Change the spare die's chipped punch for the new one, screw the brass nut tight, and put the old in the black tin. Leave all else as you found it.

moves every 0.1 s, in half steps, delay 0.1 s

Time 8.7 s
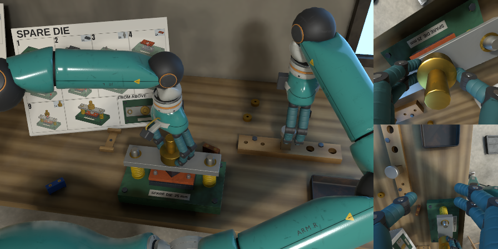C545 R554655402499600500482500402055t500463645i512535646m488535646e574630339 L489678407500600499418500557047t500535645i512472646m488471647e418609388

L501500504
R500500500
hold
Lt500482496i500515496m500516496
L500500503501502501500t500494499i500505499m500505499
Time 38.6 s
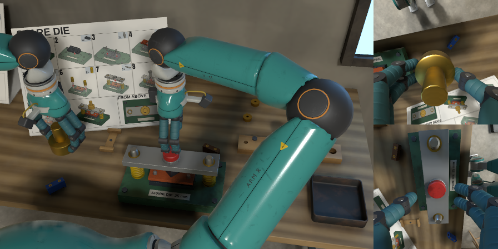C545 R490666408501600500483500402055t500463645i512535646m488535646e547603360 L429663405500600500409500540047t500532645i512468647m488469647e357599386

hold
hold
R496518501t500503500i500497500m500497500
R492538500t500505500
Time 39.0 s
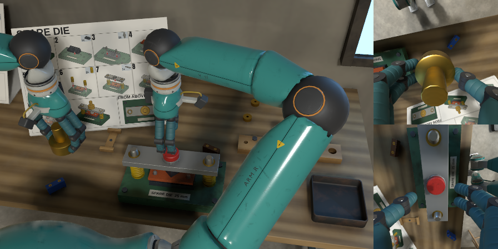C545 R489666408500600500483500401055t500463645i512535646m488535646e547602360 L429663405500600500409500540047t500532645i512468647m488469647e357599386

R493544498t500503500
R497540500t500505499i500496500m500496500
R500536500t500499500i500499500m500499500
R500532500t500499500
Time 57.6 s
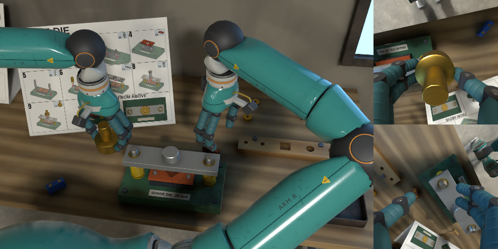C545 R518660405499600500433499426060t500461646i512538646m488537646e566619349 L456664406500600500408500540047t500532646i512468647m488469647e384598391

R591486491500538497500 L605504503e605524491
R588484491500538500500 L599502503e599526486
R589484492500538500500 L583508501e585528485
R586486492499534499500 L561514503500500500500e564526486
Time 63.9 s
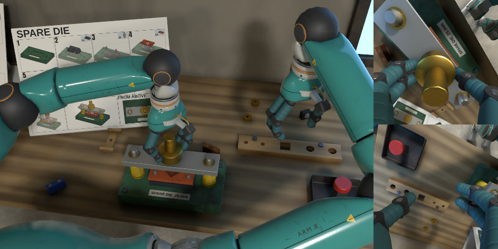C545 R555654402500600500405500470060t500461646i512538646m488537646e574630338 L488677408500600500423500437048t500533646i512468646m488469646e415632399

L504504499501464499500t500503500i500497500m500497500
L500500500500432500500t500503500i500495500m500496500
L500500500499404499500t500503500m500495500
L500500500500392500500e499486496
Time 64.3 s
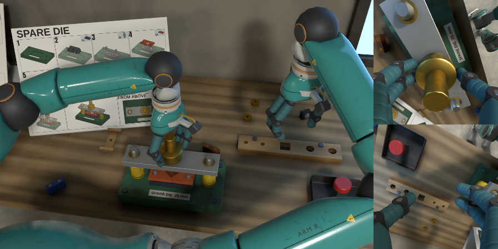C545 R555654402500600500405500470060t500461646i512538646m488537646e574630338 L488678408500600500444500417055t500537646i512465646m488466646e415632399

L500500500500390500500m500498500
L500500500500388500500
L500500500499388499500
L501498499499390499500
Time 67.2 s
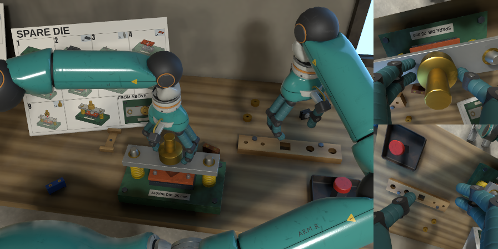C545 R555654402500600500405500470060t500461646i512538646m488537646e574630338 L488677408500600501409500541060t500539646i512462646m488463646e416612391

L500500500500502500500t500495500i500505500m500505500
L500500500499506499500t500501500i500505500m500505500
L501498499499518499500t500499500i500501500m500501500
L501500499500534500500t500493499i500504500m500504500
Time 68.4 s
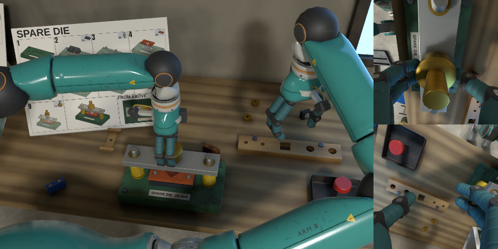C545 R555654402500600500405500470060t500461646i512538646m488537646e574630338 L488678408500600500528500596047t500534645i512470646m488470646e414619395

L503500500501610501500t500482496m500514497
L503500500501610501500i500514497
L503500500501612499500t500483496
L503500500500612497500i500513497
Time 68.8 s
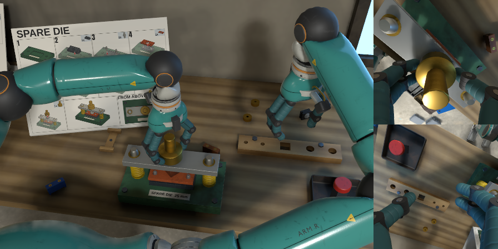C545 R555654402500600500405500470060t500461646i512538646m488537646e574630338 L488678408500600500590500544047t500534645i512469646m488469647e415623397

L503500500500612500500t500484496m500514497
L503500500500610500500
L503500500501610499500
L503500500501612499500
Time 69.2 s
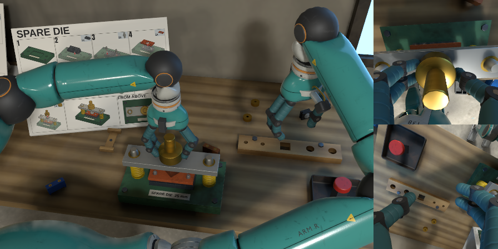C545 R555654402500600500405500470060t500461646i512538646m488537646e574630338 L488678408500600500593500463048t500534645i512469646m488469647e415626398

L503500500500612500500
L501500499500612500500
L501500499499612499500
L501500499499612499500
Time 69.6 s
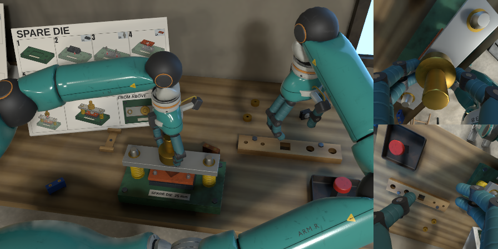C545 R555654402500600500405500470060t500461646i512538646m488537646e574630338 L488678408500600500534500406048t500534645i512469646m488469647e415629398

L501500499500610500500
L501500499500612500500
L501500499500612500500
L501500499500604500500
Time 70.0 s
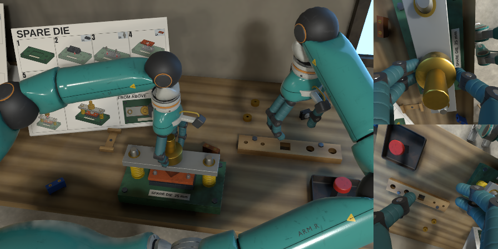C545 R555654402500600500405500470060t500461646i512538646m488537646e574630338 L488678408500600500452500412048t500534645i512469646m488469647e415631399

L501500499500564500500
L501500499500522500500
hold
hold
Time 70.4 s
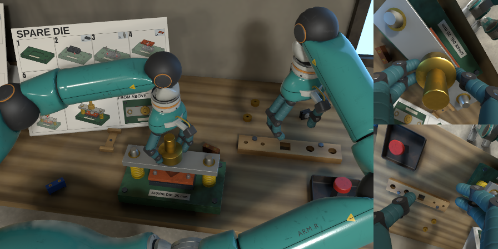C545 R555654402500600500405500470060t500461646i512538646m488537646e574630338 L488678408500600500422501437048t500534645i512469646m488469647e415632399

L500500500t500492499i500507499m500507499
L500500500500494500500t500499500i500501500m500501500
L500500500500480500500t500501500i500498500m500498500
L500500500499462501500t500502500i500497500m500497500
L499500501499432501500t500503500i500496500m500496500
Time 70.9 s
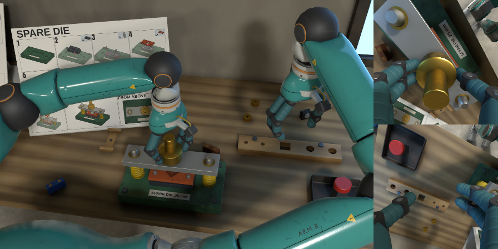C545 R555654402500600500405500470060t500461646i512538646m488537646e574630338 L488678408501600500426501432050t500536646i512468647m488468647e415632399

L500500500500404500500t500504500i500496500
L500498500501392499500t500503500m500497500e496484498
L500500500500390500500t500501500i500497500m500497500
L500500500499388499500
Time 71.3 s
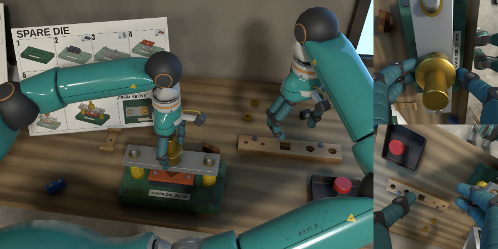C545 R555654402500600500405500470060t500461646i512538646m488537646e574629338 L488678408500600500482500402058t500539645i512464647m488464647e415630399

L500502500499390499500
L500498500500390500500
L500500500500388500500
L500500500500388500500
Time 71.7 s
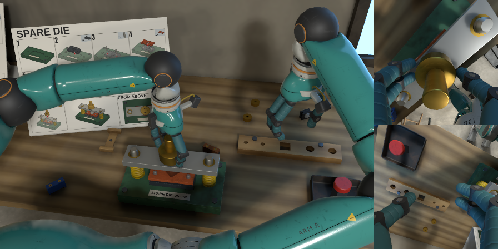C545 R555654402500600500405500470060t500461646i512538646m488537646e574629338 L488678408500600500561500421060t500539645i512463647m488462647e414628398

L500500500500388500500e500484494
L500500500500390500500
L500498500500390500500
L500496500499388499500
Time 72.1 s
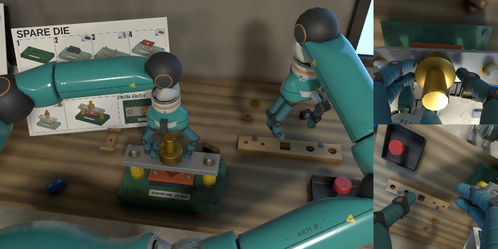C545 R555654402500600500405500470060t500461646i512538646m488537646e574630339 L488678408500600500600500492060t500539645i512463647m488462647e414626398

L500502500499390499500
L500502500500390500500
L500500500500390500500e505476490
L500500500499388501500
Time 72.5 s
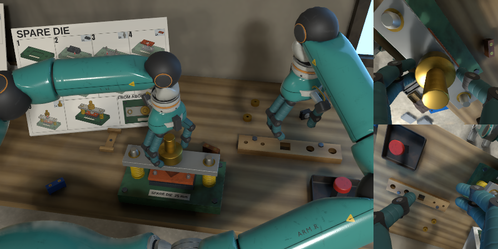C545 R555654402500600500405500470060t500461646i512538646m488537646e574630339 L488678408501600500573499569060t500539645i512463647m488462647e414622396

L500498500500390500500
L500500500500390500500
L500500500499388499500
L500500500499390499500
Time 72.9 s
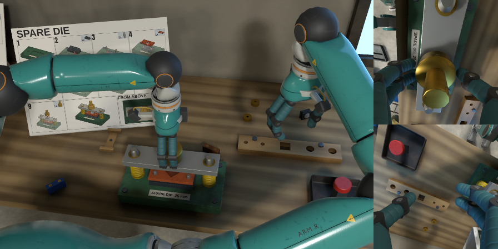C545 R555654402500600500405500470060t500461646i512538646m488537646e574630338 L488678408500600500497500600060t500539645i512463647m488462647e415618394

L500500500500390500500
L500500500500390500500
L501500499500398500500
L500500500500436500500
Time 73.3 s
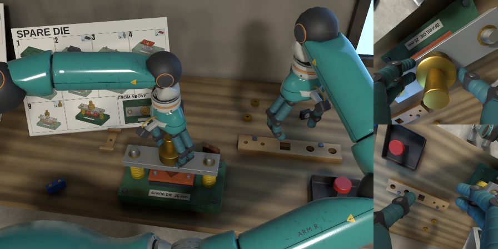C545 R555654402500600500405500470060t500461646i512538646m488537646e574630338 L488678408500600500424500565060t500539645i512463647m488462647e415614392

L500500500500476500500
hold
hold
Lt500496500i500504500m500504500
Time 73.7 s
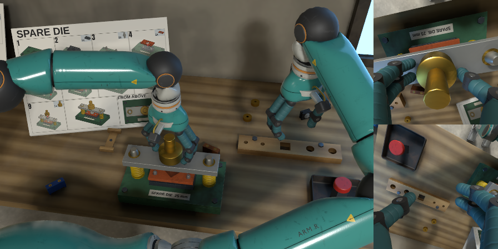C545 R555654402500600500405500470060t500461646i512538646m488537646e574630338 L488678408500600500408500540060t500539645i512463647m488462647e416613391

L500500500500502500500t500495500i500505500m500505500
Lt500495500i500505500m500505500
L500500500500506500500t500499500i500505500m500505500
L500500500500518500500t500499500i500501500m500501500
L500500500500536500500t500492499i500505499m500505499
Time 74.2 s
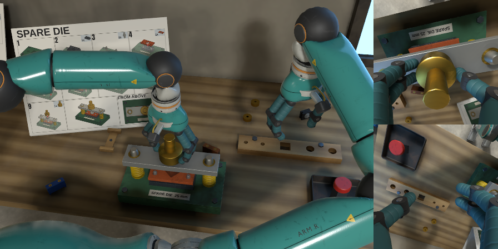C545 R555654402500600500405500470060t500461646i512538646m488537646e574630338 L488678408500600500409500542051t500536646i512467647m488467647e416613391

L500500500500568500500t500482496i500511498m500511498
L500500500500596500500t500474492i500518495m500518495
L500500500500606500500t500477493i500516496m500517496
L503498500500608500500t500477494i500517496m500518496
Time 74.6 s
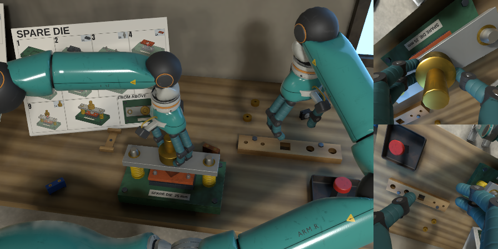C545 R555654402500600500405500470060t500461646i512538646m488537646e574630338 L488678408500600500440500580048t500534645i512469646m488469646e415615393

L501498499500612500500t500479494i500516496m500516496
L501500499500610500500t500480495
L501500499500612500500t500481495i500515497m500515497
L501498499501612499500
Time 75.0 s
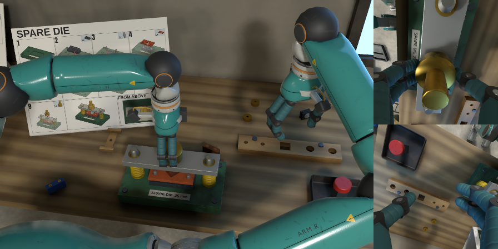C545 R555654402500600500405500470060t500461646i512538646m488537646e574630338 L488678408500600500518500598048t500533645i512469646m488469646e414620395

L500498500501612499500i500514497m500514497
L500500500500612500500
L500500500501610501500t500482496
L500498500503610500500
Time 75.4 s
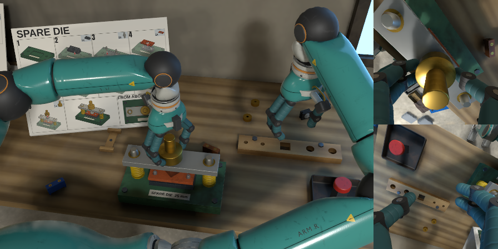C545 R555654402500600500405500470060t500461646i512538646m488537646e574630338 L488678408500600499585500552048t500533645i512469646m488468646e414624397

L500500500501610499500
L500500500500612500500
L500498500500610500500
L501500501500612500500
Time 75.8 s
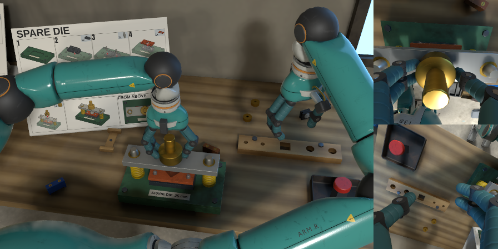C545 R555654402500600500405500470060t500461646i512538646m488537646e574630338 L488678408500600500596500472048t500534645i512469646m488469646e414627398

L501500501500612500500
L500500500500612500500
L500500500500612500500
L500500500500610500500
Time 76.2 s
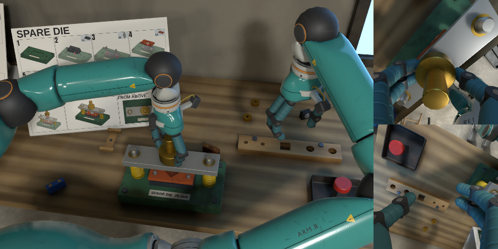C545 R555654402500600500405500470060t500461646i512538646m488537646e574630338 L488678408500600500543500410048t500534645i512469646m488469646e415630399

L500500500500610500500
L501500501500612500500
L501500501500610500500
L500500500500602500500
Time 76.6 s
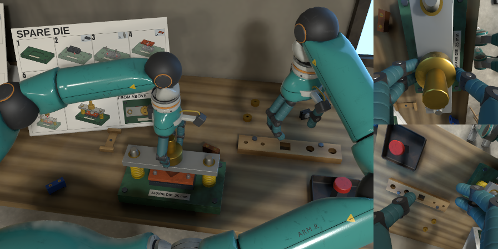C545 R555654402500600500405500470060t500461646i512538646m488537646e574630338 L488678408500600500462500408048t500534645i512469646m488469646e415632399

L500498500500564500500
L500498500500524500500
hold
hold
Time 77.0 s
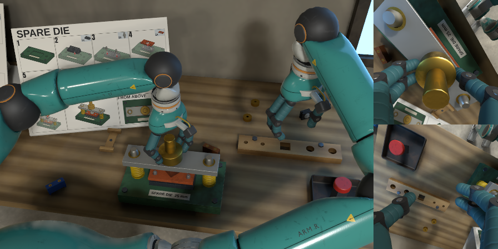C545 R555654402500600500405500470060t500461646i512538646m488537646e574630338 L488678408500600500422500437048t500534645i512469646m488469646e415633399

hold
hold
Lt500483496i500513497m500513497
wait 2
L500498500500498500500t500491498i500506499m500507499
L500498500500494500500t500499500i500501500m500501500
L500498500500482500500t500501500i500499500m500499500
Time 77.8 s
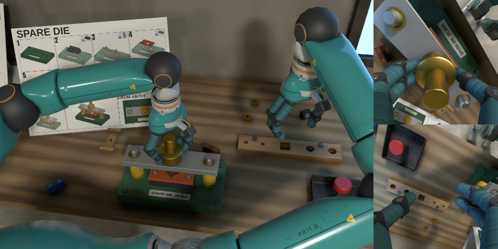C545 R555654402500600500405500470060t500461646i512538646m488537646e574630338 L488678408500600500423500436049t500534645i512469646m488468647e415633399

L500498500500464500500t500502500i500497500m500497500
L500498500500432500500t500503500i500496500m500496500
L500500500500404500500t500504500i500496500m500496500
L500500500500392500500t500503500e499488499
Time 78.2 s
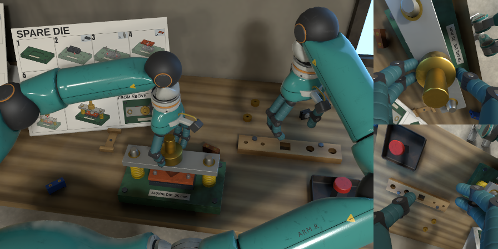C545 R555654402500600500405500470060t500461646i512538646m488537646e574630338 L488678408500600500453500412055t500537646i512465647m488465647e415632399

L500500500500390500500t500501500i500498500m500498500
L500500500500390500500
L500502500499388499500i500499500
L500500500500390500500i500499500
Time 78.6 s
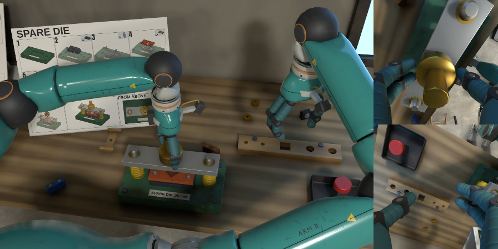C545 R555654402500600500405500470060t500461646i512538646m488537646e574629338 L488678408500600500533500406059t500539646i512463647m488463647e415630399

L500500500500388500500e500480494
L501500499500390500500
L500500500500390500500
L500498500500390500500
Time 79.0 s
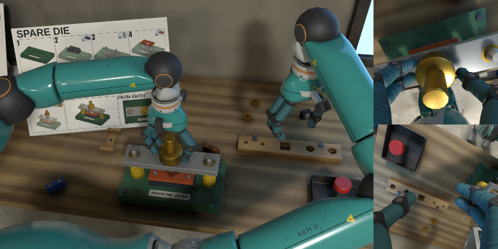C545 R555654402500600500405500470060t500461646i512538646m488537646e574630339 L488678408500600500592500462059t500539646i512463647m488463647e414627398

L500500500500388500500
L500500500500388500500
L500500500500390500500
L500500500500390500500
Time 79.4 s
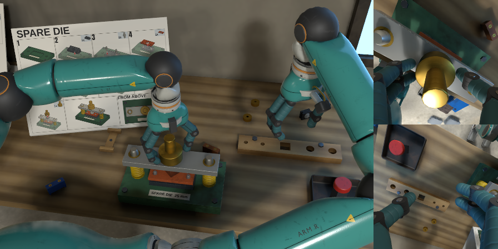C545 R555654402500600500405500470060t500461646i512538646m488537646e574630339 L488678408500600500590500543059t500539646i512463647m488463647e414624397

L500500500500390500500
L500500500499388499500
L500498500500388500500
L500500500500390500500
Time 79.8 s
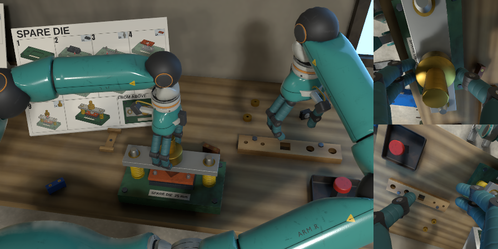C545 R555654402500600500405500470060t500461646i512538646m488537646e574630339 L488678408500600500528500596059t500539646i512463647m488463647e414621396

L501500499500390500500
L501500499500390500500e503476486
L500500500500388500500
L500500500499388499500
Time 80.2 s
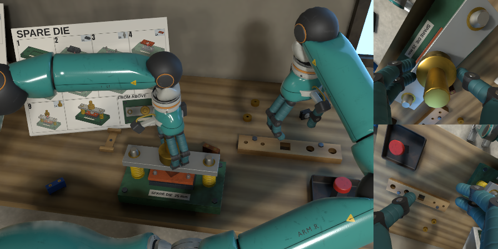C545 R555654402500600500405500470060t500461646i512538646m488537646e574630339 L488678408500600500448500585059t500539646i512463647m488463647e415617393

L500500500499396499500
L500500500500436500500
hold
L500500500500498500500
